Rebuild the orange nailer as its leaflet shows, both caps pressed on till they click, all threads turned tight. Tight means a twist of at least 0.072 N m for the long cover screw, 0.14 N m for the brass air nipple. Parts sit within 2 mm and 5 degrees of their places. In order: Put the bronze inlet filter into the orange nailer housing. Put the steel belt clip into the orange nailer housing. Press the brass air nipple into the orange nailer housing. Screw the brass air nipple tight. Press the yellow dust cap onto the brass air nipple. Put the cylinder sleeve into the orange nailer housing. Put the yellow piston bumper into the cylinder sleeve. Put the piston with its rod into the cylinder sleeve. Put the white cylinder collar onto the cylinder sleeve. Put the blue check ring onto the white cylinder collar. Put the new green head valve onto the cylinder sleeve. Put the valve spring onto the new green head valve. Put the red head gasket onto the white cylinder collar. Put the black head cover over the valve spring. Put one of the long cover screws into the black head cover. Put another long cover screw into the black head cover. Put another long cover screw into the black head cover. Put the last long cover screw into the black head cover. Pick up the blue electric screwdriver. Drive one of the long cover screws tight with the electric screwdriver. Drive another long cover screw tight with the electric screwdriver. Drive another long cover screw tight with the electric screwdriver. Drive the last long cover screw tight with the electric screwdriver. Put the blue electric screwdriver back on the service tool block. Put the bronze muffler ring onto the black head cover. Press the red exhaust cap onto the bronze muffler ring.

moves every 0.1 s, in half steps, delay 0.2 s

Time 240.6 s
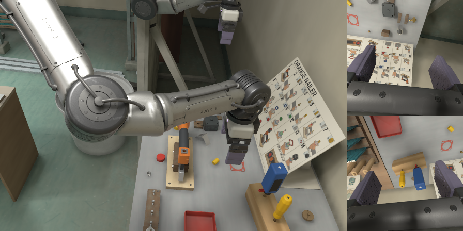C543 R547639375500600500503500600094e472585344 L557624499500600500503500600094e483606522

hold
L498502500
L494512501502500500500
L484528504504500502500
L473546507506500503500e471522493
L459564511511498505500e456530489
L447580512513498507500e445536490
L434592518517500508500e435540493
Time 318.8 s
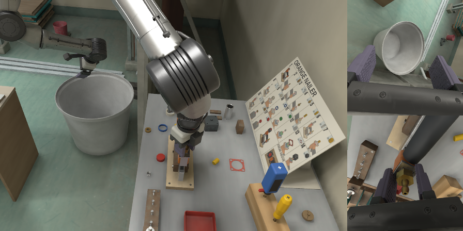C543 R522679405500600500574500568034e509571353 L406691534441572536483446582094e366621489

R500500500500400500500
R500500500500400500500
R500500500500400500500
R500500500500400500500
R500500500500400500500
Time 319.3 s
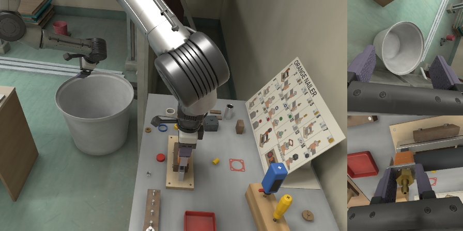C543 R522679405500600500491500600034e512569355 L406691534441572536483446582094e366621489

R500500500500400500500
R500500500500398500500
R500500500500398500500
R500498500500400500500
R502498500500400498500
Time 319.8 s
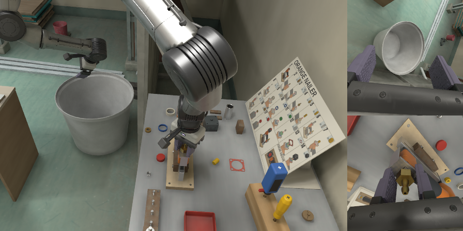C543 R522679405500600500414500550034e515567357 L406691534441572536483446582094e366621489

R500500500500400498500
R500500500500400500500
R500500500498400500500
R502500500500400500500e515492510
R500500502500398500500
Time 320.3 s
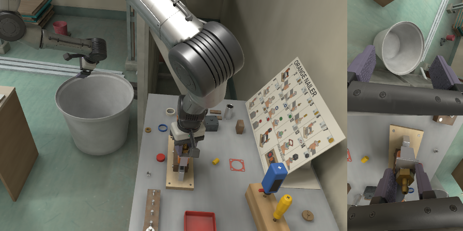C543 R522679405500600500409500459034e518565358 L406691534441572536483446582094e366621489

R500500500500400500500
R498500500500400500500
R500500500500400500500
R500500500500406500500
R500500500500440500500
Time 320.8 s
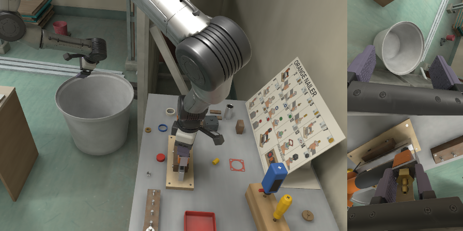C543 R522679405500600500480500402034e521564361 L406690534441572536483446582094e366621489

hold
hold
R500500500500500500492
hold
hold
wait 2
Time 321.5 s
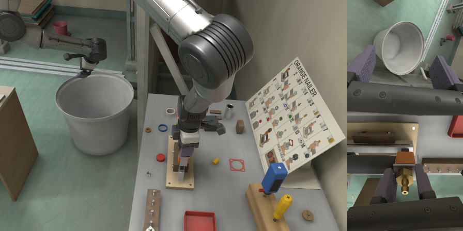C543 R522679405500600500516500401034e522563361 L406691534441572536483446582094e366621489

R500500500500500500492
hold
hold
R500500500500508500500
R500500500500548500492
